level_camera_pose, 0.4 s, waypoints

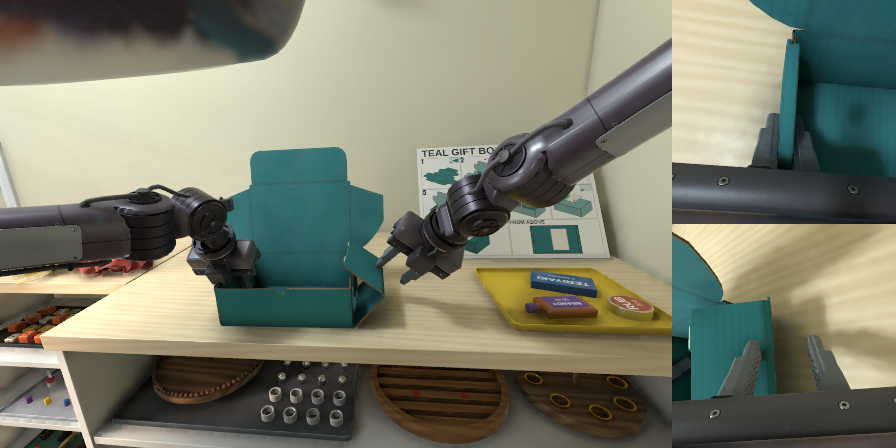R 94 238 539, -43 68 60, 80 59 -10, 43. L -202 274 577, 6 84 54, 99 0 -11, 8. Base. Camera 304, -1 26 97, 100 5 0
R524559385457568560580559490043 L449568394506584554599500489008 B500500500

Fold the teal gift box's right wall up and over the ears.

R516557386457568560580559490054 L450570394507584554599500488000
